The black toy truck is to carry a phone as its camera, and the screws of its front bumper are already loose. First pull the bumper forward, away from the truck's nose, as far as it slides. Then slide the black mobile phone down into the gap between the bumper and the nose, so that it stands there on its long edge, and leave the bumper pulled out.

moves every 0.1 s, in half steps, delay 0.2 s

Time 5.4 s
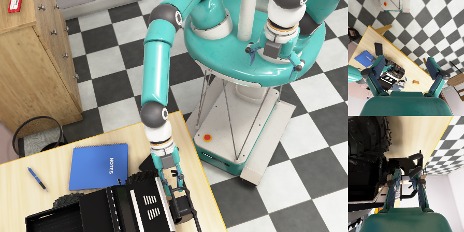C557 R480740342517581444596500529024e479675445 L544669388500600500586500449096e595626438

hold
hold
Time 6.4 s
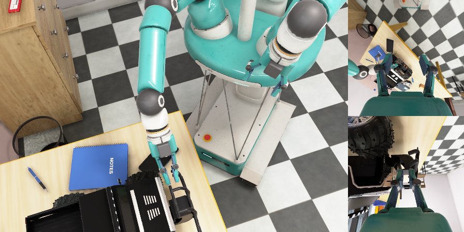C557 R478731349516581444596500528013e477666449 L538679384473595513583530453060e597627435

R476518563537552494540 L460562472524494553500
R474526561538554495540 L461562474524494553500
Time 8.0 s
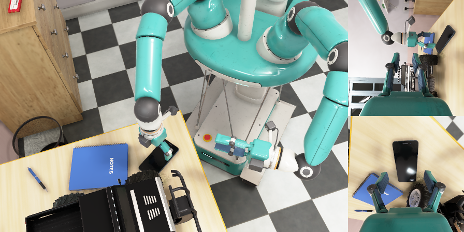C557 R465755382500600500577500436085e474670449 L514720366406500535500600500032e592669392

L499494504
L500494503
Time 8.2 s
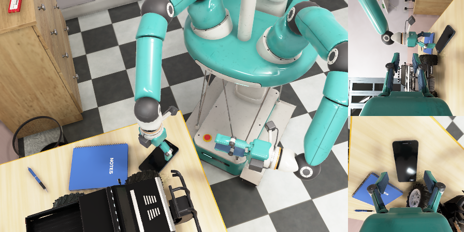C557 R465755382500600500577500436085e474670449 L514720366406500535500600500032e592669392

hold
L501496501
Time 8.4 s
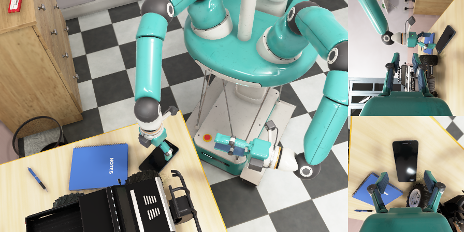C557 R465755382500600500577500436085e474670449 L514719367406500535500600500032e592669392

hold
R500500500
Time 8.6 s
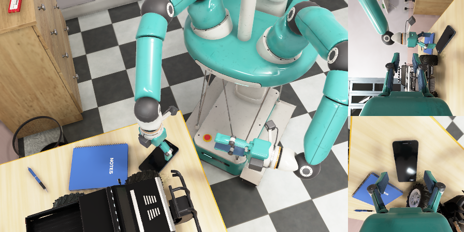C557 R465755382500600500577500436085e474670449 L514719367406500535500600500032e592668392

R500512500
R501526501
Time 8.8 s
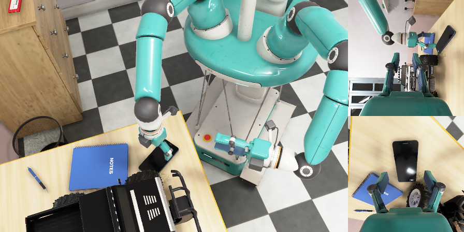C557 R465755382500600500577500436085e474670449 L514719367406500535500600500032e592668392

R501540501
R501548501
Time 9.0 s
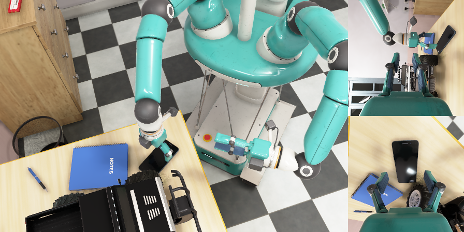C557 R465757382500600500577500436085e474671448 L514719367406500535500600500032e592668392

R501544501
R500532500
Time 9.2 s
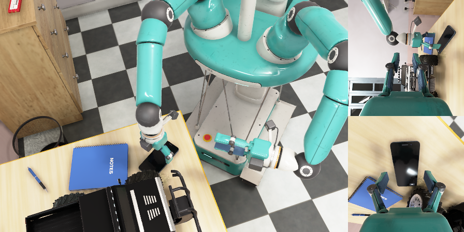C557 R465762382500600500577500436085e473673447 L514719367406500535500600500032e592668392

R500520500
R501512501500500500460
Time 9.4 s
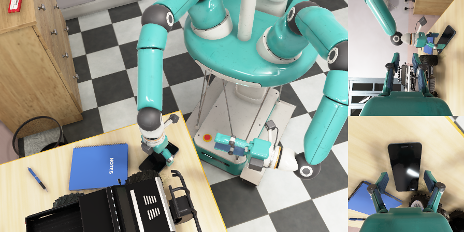C557 R465767382500600500577500436085e473676446 L514719367406500535500600500032e592668392

R501504501500500500460
R501498501500500500460
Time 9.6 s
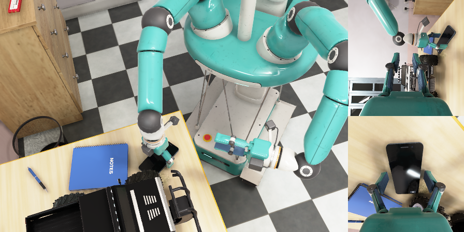C557 R465769382500600500577500436085e473678446 L514719367406500535500600500032e592668392

hold
R501496501500500500460
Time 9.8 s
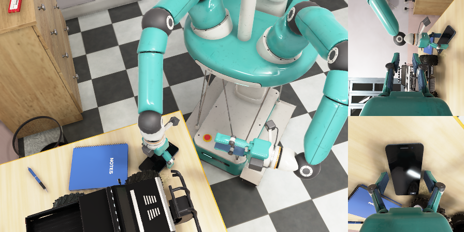C557 R465770382500600500577500436083e473679445 L514719367406500535500600500032e592668392

R500496500500500500490
R500496500500500500490
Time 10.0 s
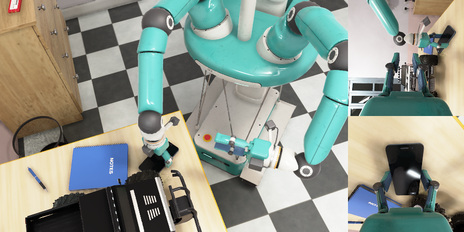C557 R465770382500600500577500436070e473679446 L514719367406500535500600500032e592668392

R501496501500500500490
R500494503
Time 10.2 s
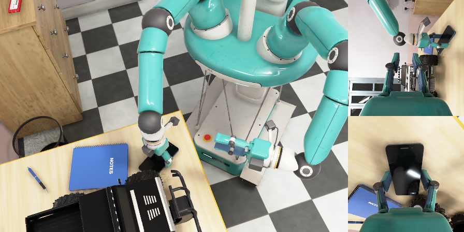C557 R465770382500600500577500436070e473679445 L514719367406500535500600500032e592668392

R502488510
R503480517
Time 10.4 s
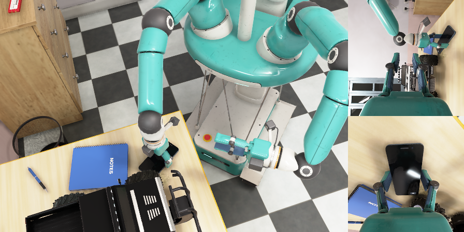C557 R465770382500600500577500436070e473679445 L514719367406500535500600500032e592668392

R503464523
R505448524
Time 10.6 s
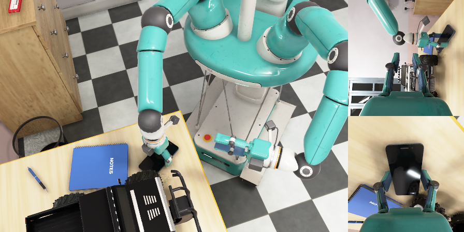C557 R465769383500600500577500436070e473678446 L514719366406500535500600500032e592668392

R509430520500510500500
R514416508500524500500
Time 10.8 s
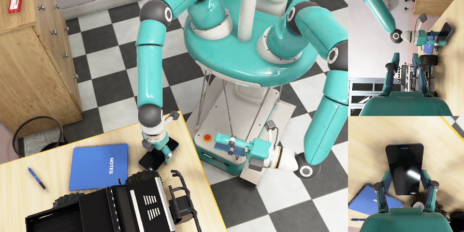C557 R465764385500600500577500436070e472673448 L514719367406500535500600500032e592668392

R525410494500548500500
R535408484500570500500
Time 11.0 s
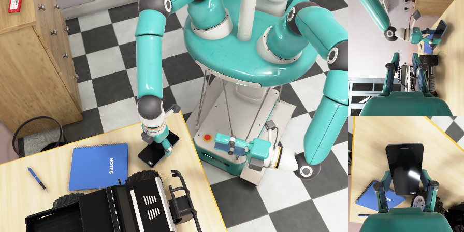C557 R466757387500600500573500432070e472667451 L514719367406500535500600500032e592668392

R541408478500580500500
R543408478500584500500
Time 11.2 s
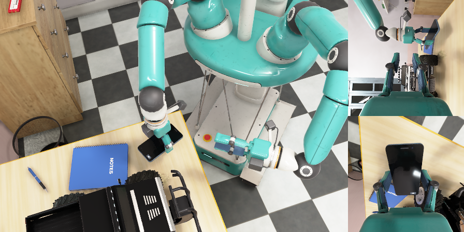C557 R470747386500600500557500418070e474663453 L514719367406500535500600500032e592668392

R542410479500586500500
R542412479500584500500
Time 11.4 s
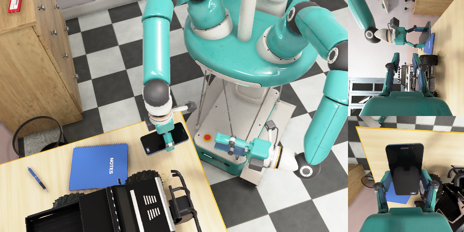C557 R474737383500600500529500404070e478660453 L514719367406500535500600500032e592668392

R534428482500570500500
R525446488500552500500
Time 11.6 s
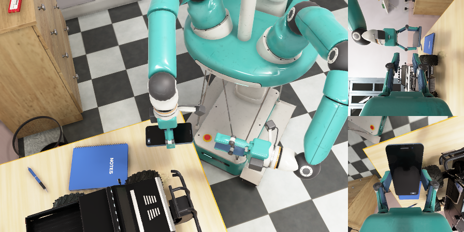C557 R479727381500600500497500400070e482658452 L514719367406500535500600500032e592668392

R514470494500530500500
hold
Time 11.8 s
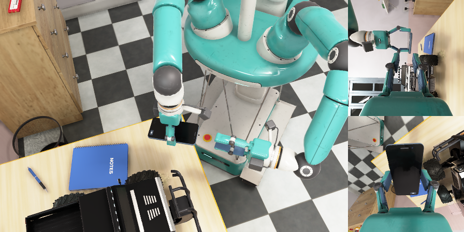C557 R482721379500600500477500403070e485658451 L514719367406500535500600500032e592668392

hold
hold
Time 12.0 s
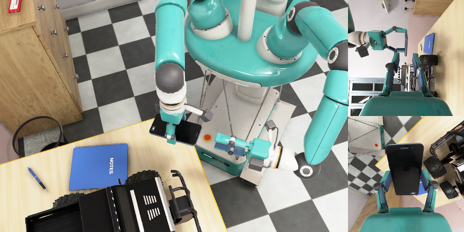C557 R483718378500600500464500407070e487659450 L514719367406500535500600500032e592668392

L487496507
L471496513
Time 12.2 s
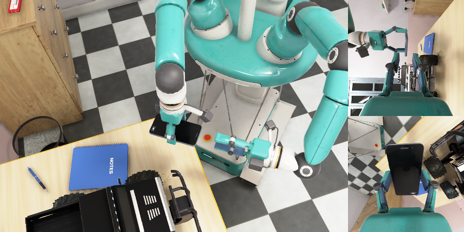C557 R483718378500600500464500407070e487659450 L514719367406500535500600500032e592668392

L458496518501502501500
L451496519
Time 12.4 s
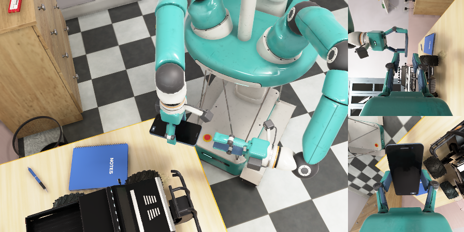C557 R483718378500600500464500407070e487659450 L512719367406500535500600500032e591668393

L451496519
L456496519
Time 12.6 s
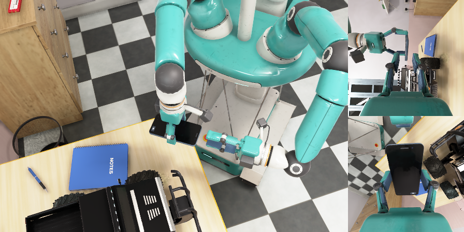C557 R483718378500600500465500407070e487659450 L507719369407499536500600501032e588668393

L465496516
L475498512500500500468
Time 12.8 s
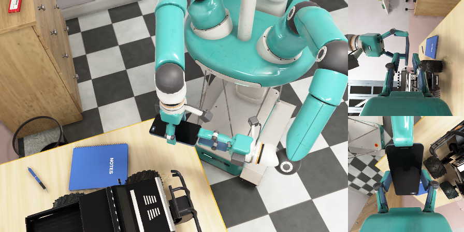C557 R483718378500600500465500406070e487659450 L501719371407499536499600500032e585668393

L486498506
hold
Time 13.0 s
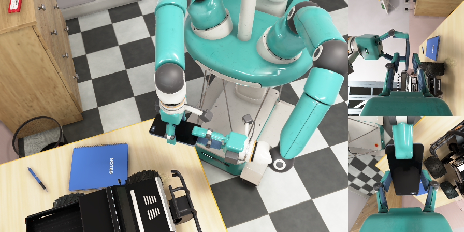C557 R483718378500600500465500406070e487659450 L498719373407499536500600500032e583668393

hold
hold
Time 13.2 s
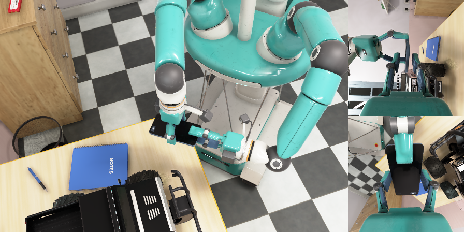C557 R483718378500600500465500406070e487659450 L496719373407499536499600500026e581668393

R501498501500500500500
hold
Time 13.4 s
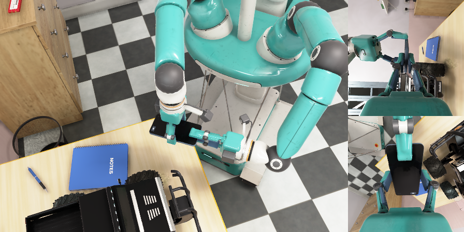C557 R483718378500600500465500406070e487659450 L496719373407500536500600500008e581668393

hold
R500498503500500500517
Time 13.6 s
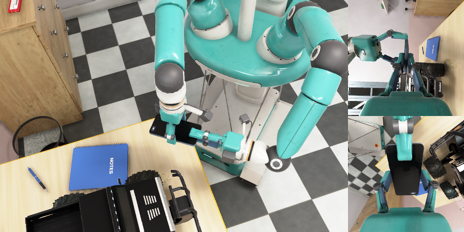C557 R483718378500600500465500406070e487659450 L496719373407500536500600500008e581668393

hold
hold
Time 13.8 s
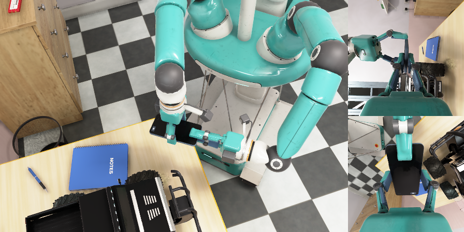C557 R483718378500600500465500406070e487659450 L496719373407500536500600500008e581668393

R500498500
hold
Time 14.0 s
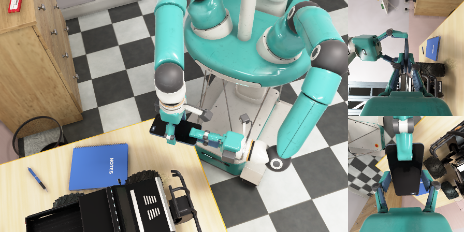C557 R483718378500600500465500406079e487659450 L496719373407500536500600500008e581668393

hold
R501496501499500499500 L500496503503500500500
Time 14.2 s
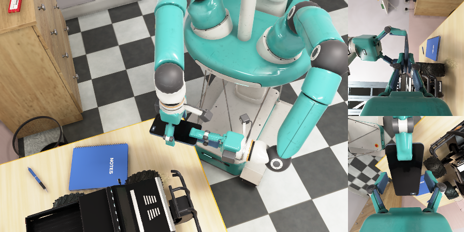C557 R483718378500600500465500406087e487659450 L496719373407500536500600500008e581668393

R497492503497500492500 L501496501517500494500
R493488504493500482500 L501496501535500487500
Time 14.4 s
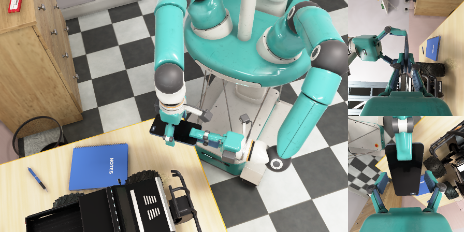C557 R483718378500600500465500406087e487659450 L496719373407500536500600501008e581668393

R489484506490500470500 L501498501555500481500
R486480509487500462500 L500498503569500475500
